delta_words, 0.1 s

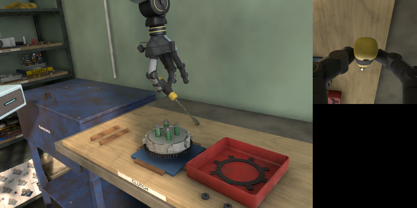R 14 221 865, 6 100 -5, 66 0 75, 27, tips 0 -26 176, 30 95 176, 0 24 177, -30 94 176. Camera 371, -2 32 95, 100 7 0

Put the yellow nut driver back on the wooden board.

R left 17 down 45 away 14 tipaway 2 tipleft 3 close 15t500508498i500499499m500488497r500499500
